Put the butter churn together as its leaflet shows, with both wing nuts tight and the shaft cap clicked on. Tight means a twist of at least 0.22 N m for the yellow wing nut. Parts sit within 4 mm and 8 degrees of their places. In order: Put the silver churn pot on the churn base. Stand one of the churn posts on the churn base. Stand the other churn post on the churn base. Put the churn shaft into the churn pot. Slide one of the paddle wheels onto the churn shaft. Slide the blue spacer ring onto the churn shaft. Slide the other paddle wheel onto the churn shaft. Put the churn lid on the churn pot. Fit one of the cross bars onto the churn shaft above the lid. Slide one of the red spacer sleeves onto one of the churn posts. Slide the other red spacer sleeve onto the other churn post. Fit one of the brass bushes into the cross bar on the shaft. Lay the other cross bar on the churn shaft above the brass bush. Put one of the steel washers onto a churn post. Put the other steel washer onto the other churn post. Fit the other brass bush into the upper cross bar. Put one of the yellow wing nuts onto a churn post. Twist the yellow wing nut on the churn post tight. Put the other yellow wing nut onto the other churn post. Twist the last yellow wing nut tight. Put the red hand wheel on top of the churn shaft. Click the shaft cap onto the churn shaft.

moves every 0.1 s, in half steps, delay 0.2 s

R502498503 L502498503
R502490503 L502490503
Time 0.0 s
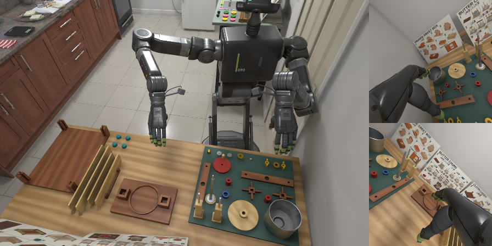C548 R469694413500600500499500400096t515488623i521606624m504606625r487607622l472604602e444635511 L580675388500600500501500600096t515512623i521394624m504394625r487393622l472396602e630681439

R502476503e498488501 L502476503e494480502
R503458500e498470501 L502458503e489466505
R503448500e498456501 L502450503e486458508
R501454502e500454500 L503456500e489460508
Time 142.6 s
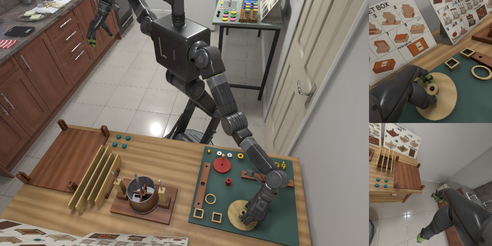C548 R382650543500600500426500433096t515488623i521606624m504606625r487607622l472604602e410617636 L555749345472595513543500590026t515474624i524434626m507434625r490460559l479460554e549697428

L482440503500506500500t502487497i499508498l500499498
L465432505502510499500t502486497r499499499
L438426510502518499500t502484496i499509497m499507497
L418422512500524500500t502483495i499510497r499499499l500499499
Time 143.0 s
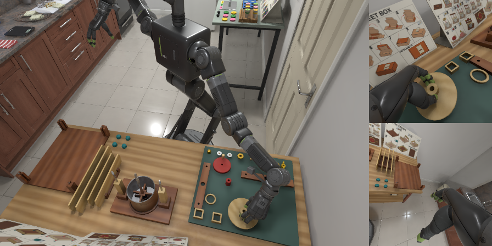C548 R383650542500600500426500433096t515488623i521606624m504606625r487607622l472604602e410617636 L553741345472595514545500589026t515474624i524434626m507433625r490459557l479459552e548698428

L406422515501528502500t502482495m500508497r500499499e459504487
L404424517501528502500
L406424515501528502500r500499500
L406422515500530500500
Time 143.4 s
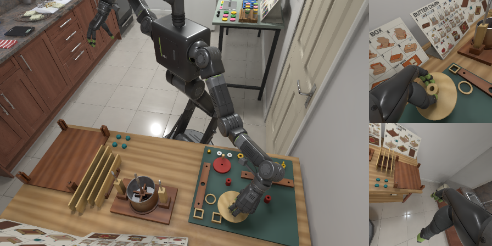C548 R382650542500600500426500433096t515488623i521606624m504606625r487607622l472604602e410617636 L536725348476595519560500580025t515474624i524434625m506434625r490458556l478458551e541699426

L404422514501530502500
L406422515501528502500e473476475
L406422515501528502500e491472477
L406422515500528500500e508464477
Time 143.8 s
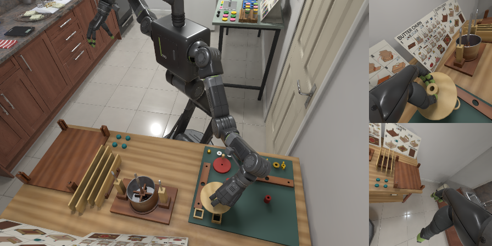C548 R382650542500600500426500433096t515488623i521606624m504606625r487607622l472604602e410617636 L517710351480595523575500566025t515474624i524434625m507434625r490457556l478458551e535696422

L406424515500528500500e513456474
L406424515501528502500e511448470
L406424515501528502500e504442468
L404428517501528502500e495436465
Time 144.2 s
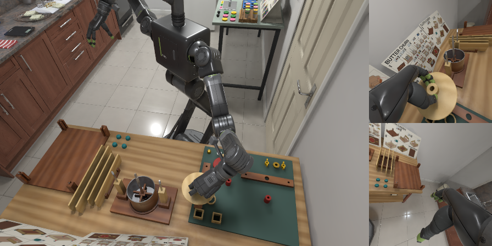C548 R382650542500600500426500433096t515488623i521606624m504606625r487607622l472604602e410617636 L499696354486595527586499551025t515474624i524434625m507434625r490457556l478458551e536687417

L398442516500530503500e482438468
L394460516500532503500e460448472
L388472518500532503500t503482495i498510497e434460476
L382478520501534502500
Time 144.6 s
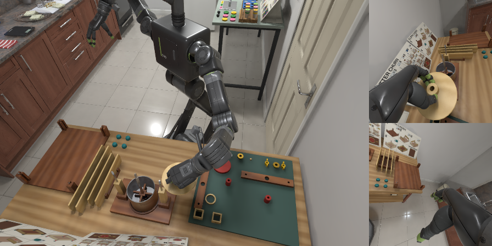C548 R382650542500600500426500433096t515488623i521606624m504606625r487607622l472604602e410617636 L483685357491595529594499534025t515474624i524434625m507434625r490457556l478458551e533676410

L379484520501534502500
L382490520501534502500
L393496519498532501500
L412502518498526501500
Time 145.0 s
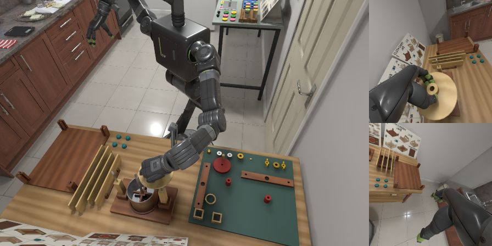C548 R382650542500600500426500433096t515488623i521606624m504606625r487607622l472604602e410617636 L460682361497595531599499512025t515474624i524434625m507434625r490457556l478458551e514668407

L444514510498516501500
L469522505500510500500
L488518501
hold
